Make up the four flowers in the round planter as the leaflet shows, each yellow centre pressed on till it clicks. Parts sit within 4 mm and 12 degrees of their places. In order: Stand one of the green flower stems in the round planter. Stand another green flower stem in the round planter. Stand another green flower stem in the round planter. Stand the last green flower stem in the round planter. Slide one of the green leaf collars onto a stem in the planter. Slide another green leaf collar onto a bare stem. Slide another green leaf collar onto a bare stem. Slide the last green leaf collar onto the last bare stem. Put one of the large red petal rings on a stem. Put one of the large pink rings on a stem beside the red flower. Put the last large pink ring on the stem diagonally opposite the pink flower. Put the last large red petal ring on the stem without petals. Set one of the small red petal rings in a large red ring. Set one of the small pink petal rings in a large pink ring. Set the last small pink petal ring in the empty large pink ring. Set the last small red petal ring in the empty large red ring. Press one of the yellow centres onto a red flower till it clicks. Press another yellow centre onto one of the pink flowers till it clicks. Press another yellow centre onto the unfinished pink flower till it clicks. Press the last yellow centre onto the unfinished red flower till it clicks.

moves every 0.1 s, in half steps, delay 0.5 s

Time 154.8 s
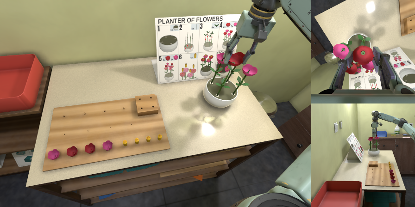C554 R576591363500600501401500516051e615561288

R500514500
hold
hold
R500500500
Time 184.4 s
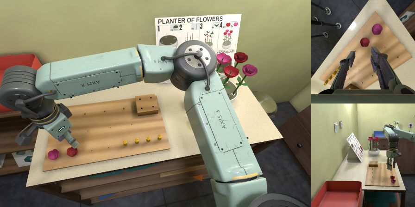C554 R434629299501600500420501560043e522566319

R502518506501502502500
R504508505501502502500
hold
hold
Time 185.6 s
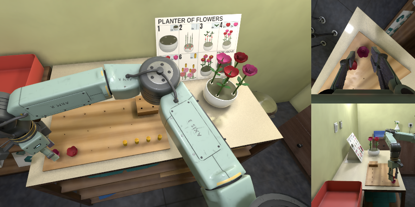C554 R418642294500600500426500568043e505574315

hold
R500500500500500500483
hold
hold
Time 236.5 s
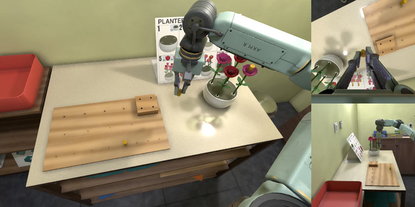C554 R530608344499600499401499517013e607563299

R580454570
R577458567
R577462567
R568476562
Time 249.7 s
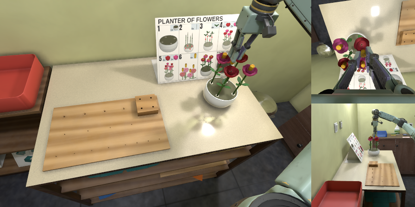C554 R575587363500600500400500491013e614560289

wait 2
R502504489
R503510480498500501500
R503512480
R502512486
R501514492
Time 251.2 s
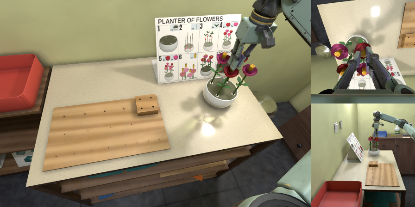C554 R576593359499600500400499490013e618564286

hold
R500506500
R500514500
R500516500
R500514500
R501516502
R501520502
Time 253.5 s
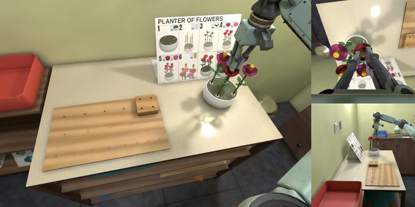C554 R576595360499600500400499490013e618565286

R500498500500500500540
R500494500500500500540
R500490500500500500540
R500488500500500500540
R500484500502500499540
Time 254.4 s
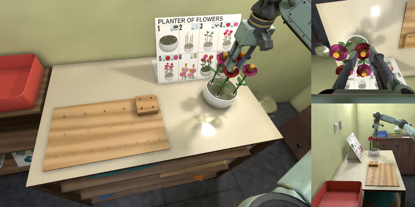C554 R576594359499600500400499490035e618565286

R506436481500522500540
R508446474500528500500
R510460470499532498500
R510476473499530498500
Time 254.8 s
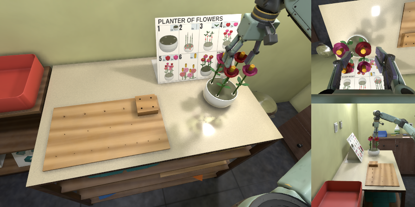C554 R576588359500600500400500491071e617562286

R506488478500524500500
R504494485500516500500
R502496493
R502498499498502501500
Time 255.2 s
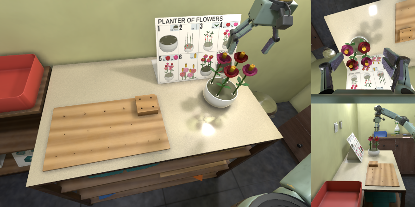C554 R577576356500600500400500506106e615554284

hold
hold
hold
hold
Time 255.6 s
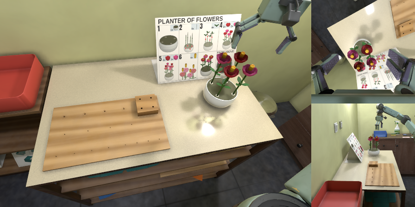C554 R579572351500600501403500523120e616552279

hold
hold
hold
hold
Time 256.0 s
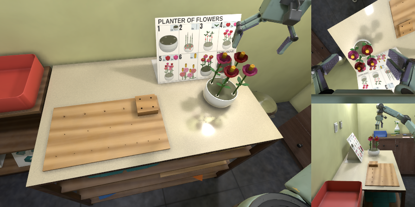C554 R579572351500600500403500524120e616551279

hold
hold
hold
hold
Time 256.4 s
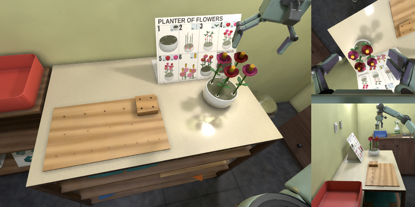C554 R579572351500600500403500524120e616551279

hold
hold
hold
hold
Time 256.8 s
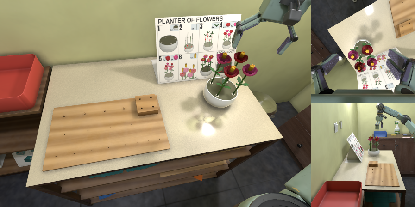C554 R579572351500600500403500524120e616551279

done
